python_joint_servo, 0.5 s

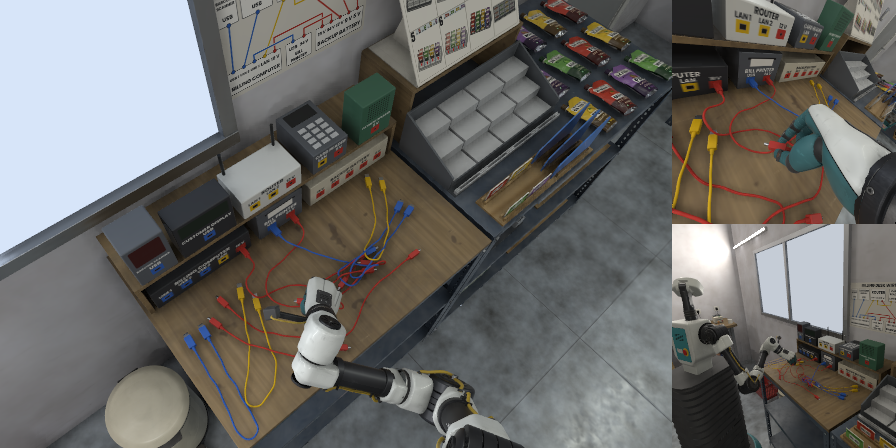R joints 1 27 122 -16 -102 88, 394 -436 906, 29 -8 -95, 10 -99 11, 0, tips 15 36 124, 16 57 126, 7 45 63, -10 42 56, -22 41 51. Torso joints 332. Base. Camera 228 -53 1967, 14 -49 -86, -93 -35 5
arm.servo_j([0.015, 0.473, 2.127, -0.284, -1.783, 1.538])
arm.gripper.move(0.000)
arm.move_thumb(0.015, 0.036, 0.124)
arm.move_index(0.016, 0.057, 0.126)
arm.move_middle(0.007, 0.045, 0.063)
arm.move_ring(-0.010, 0.042, 0.056)
arm.move_little(-0.022, 0.041, 0.051)
torso.move(0.332)
base.move(0.000, 0.000, 0.000)

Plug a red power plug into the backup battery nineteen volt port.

arm.servo_j([-0.025, 0.726, 1.866, -0.229, -1.693, 1.837])
arm.move_thumb(0.018, 0.062, 0.112)
arm.move_index(0.021, 0.030, 0.113)
arm.move_middle(0.006, 0.045, 0.063)
arm.move_ring(-0.011, 0.042, 0.056)
